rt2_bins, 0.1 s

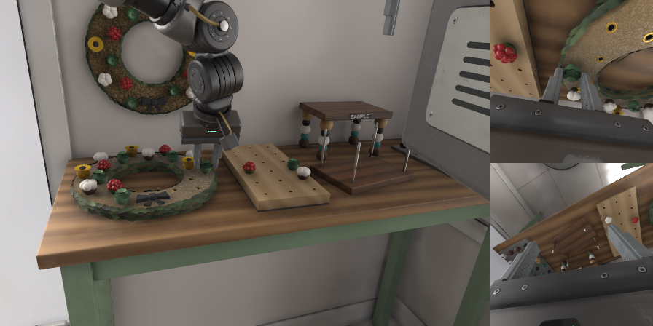R 457 -14 334, 0 0 -100, 0 100 0, 110. L 576 334 52, 41 7 -91, -18 98 0, 28. Camera -120 323 328, 92 -10 -37, -8 -100 5

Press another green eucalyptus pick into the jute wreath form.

0 128 128 128 128 128 128 0 128 128 127 128 128 128 212
